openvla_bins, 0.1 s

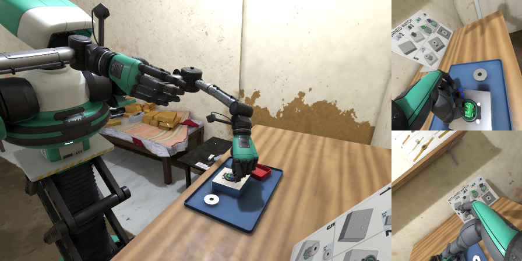R -54 -116 538, 88 17 44, 34 42 -84, 96, tips 15 -12 123, 21 106 124, 4 106 125, -13 107 122, -28 104 102. L 130 152 763, -6 92 39, -4 -39 92, 12, tips 18 -27 107, 18 -65 108, 7 -44 68, -10 -41 60, -22 -40 55. Base. Camera 502, -3 -92 -39

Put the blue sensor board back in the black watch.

128 128 128 128 128 128 255 128 128 128 128 128 128 128 128 128 128 128 128 128 128 128 127 127 132 130 147 136 0 128 128 128 128 128 128 128 128 128 128 128 128 128 128 128 128 128 128
